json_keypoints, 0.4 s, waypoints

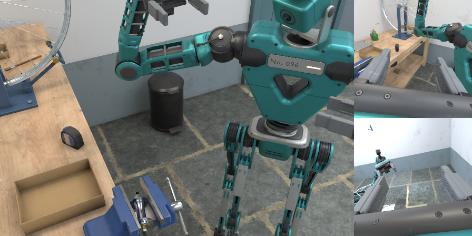R 307 -266 509, 67 74 -7, 74 -67 -3, 94. L 389 80 372, -28 -96 -8, -95 29 -14, 77. Camera 1047 -21 841, -73 -26 -64, -33 94 -1
{"right": {"points": [227.3, -355.3, 516.9, 265.1, -228.1, 510.3, 349.6, -304.5, 506.7]}, "left": {"points": [423.2, 194.4, 381.6, 343.3, 93.9, 364.9, 435.1, 65.5, 379.0]}}

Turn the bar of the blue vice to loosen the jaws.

{"right": {"points": [227.3, -355.5, 516.9, 265.2, -228.3, 510.3, 349.7, -304.7, 506.7]}, "left": {"points": [417.8, 120.9, 326.7, 390.2, 4.1, 307.6, 429.1, 1.0, 310.6]}}
